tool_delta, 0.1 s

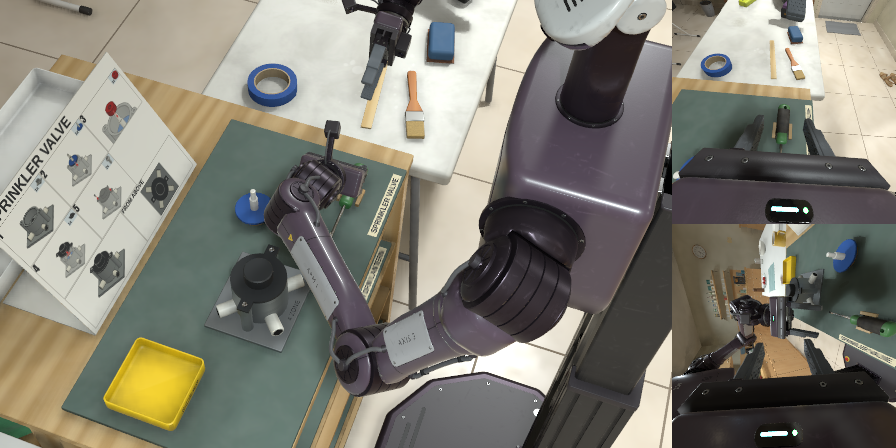R 74 1169 1141, -33 35 -88, 2 93 36, 56. L 35 1287 1050, 26 64 72, 94 1 -34, 56. Base. Camera 1434, 1 81 58, 100 -1 0

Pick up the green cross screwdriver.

R497498490498499510500 L504500507497500501500 B500500500
